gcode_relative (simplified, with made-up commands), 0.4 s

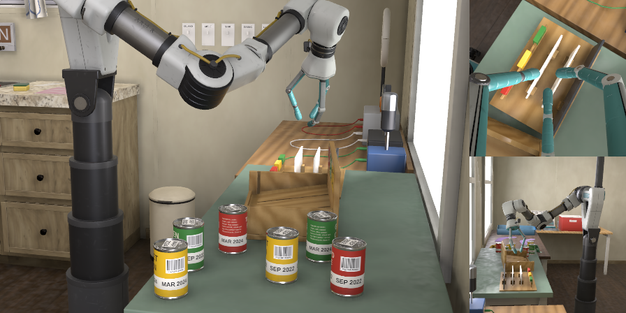R 534 167 184, -17 46 -87, 98 2 -18, 28, tips 0 -20 200, 18 10 200, -18 10 199. Base. Camera 615 -1497 441, -16 96 -21, 99 16 1

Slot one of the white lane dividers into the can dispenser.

G91 G1 X25.9 Y14.0 Z-18.2 A-12.4 B-7.2 C-0.4 S27.5
